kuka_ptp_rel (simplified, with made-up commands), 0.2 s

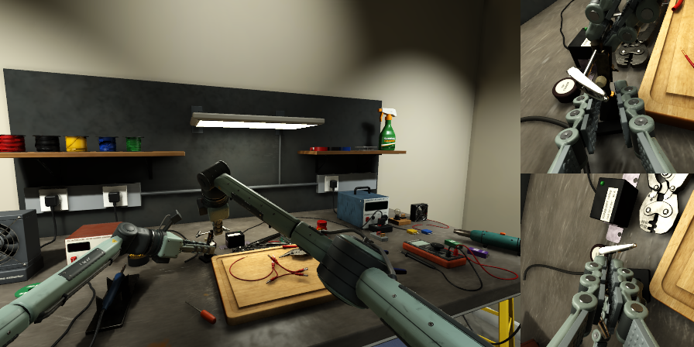R joints 85 12 -57 53 -142 82 117, 852 -127 95, 64 -11 -76, -76 -12 -63, 3. L joints 79 2 -57 27 -68 49 -63, 852 -91 37, 42 -82 -39, -89 -46 1, 18. Torso joints 270. Camera 155 -30 343, 94 -32 -11, -32 -95 0

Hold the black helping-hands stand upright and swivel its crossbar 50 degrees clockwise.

R: PTP_REL {A1 0.01, A2 -0.03, A3 -0.05, A4 0.05, A5 -0.03, A6 0.10, A7 0.07}
R: GRIP(0.0)
L: PTP_REL {A1 -0.03, A2 -0.03, A3 0.08, A4 -0.10, A5 0.06, A6 0.01, A7 -0.25}
L: GRIP(0.0)
